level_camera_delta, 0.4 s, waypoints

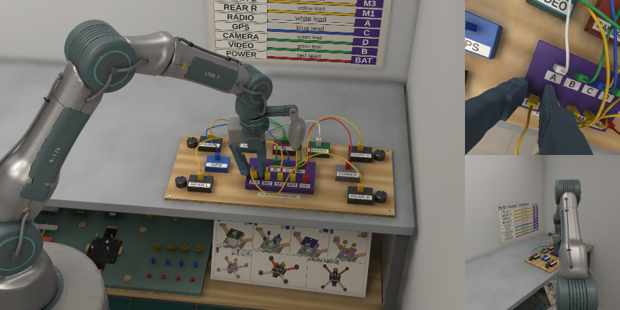R 32 1138 1274, 7 100 1, 100 -7 -4, 22. Base. Camera 1964, -2 65 76, 100 3 0

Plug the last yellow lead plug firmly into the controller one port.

R499496497519506500500 B500500500
